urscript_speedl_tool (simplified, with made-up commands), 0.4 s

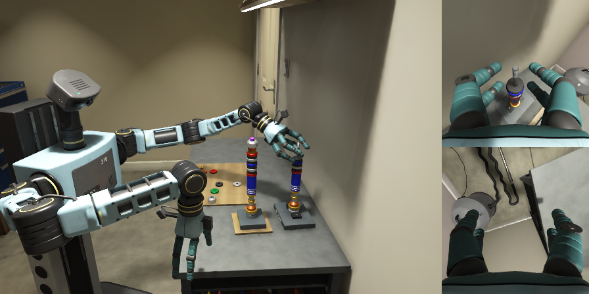R -81 550 658, 0 100 0, 31 0 95, 112, tips 19 -66 131, 19 66 131, -19 66 131, -19 -66 131. L 248 406 979, 68 49 -54, -62 0 -78, 42, tips 19 29 131, 19 -29 131, -19 -29 131, -19 29 131. Base. Camera 658, -1 36 93, 100 2 0

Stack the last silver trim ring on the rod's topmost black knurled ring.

right: speedl(in_tool([0.000, 0.000, 0.000, 0.00, 0.00, 0.00]), a=5)
right: rq_move(0)
right: set_thumb([0.000, 0.000, 0.000])
right: set_index([0.000, 0.000, 0.000])
right: set_middle([0.000, 0.000, 0.000])
right: set_ring([0.000, 0.000, 0.000])
left: speedl(in_tool([-0.136, -0.020, -0.129, 0.07, 0.02, -0.02]), a=5)
left: rq_move(158)
left: set_thumb([0.000, 0.000, 0.000])
left: set_index([0.000, 0.000, 0.000])
left: set_middle([0.000, 0.000, 0.000])
left: set_ring([0.000, 0.000, 0.000])
set_base([0.000, 0.000, 0.000])
